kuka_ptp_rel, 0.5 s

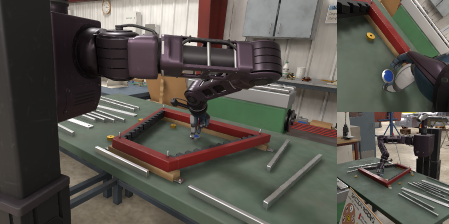R joints 98 69 -124 122 37 -50 77, 459 -254 23, 0 0 -100, 100 0 0, 49, tips 12 9 104, 20 70 105, 5 70 105, -9 34 55, -18 33 50. Torso joints 654. Base. Camera -370 -445 335, 90 33 -27, 36 -93 7

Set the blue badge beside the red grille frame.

PTP_REL {A1 -0.23, A2 -0.53, A3 -0.95, A4 -0.51, A5 -1.17, A6 0.65, A7 1.18}
GRIP(47.6)
SET_thumb({thumb_x 0.2, thumb_y 2.4, thumb_z 0.0})
SET_index({index_x 0.3, index_y -2.5, index_z 0.1})
SET_middle({middle_x 0.3, middle_y -2.5, middle_z 0.0})
SET_torso({t1 -1.4})
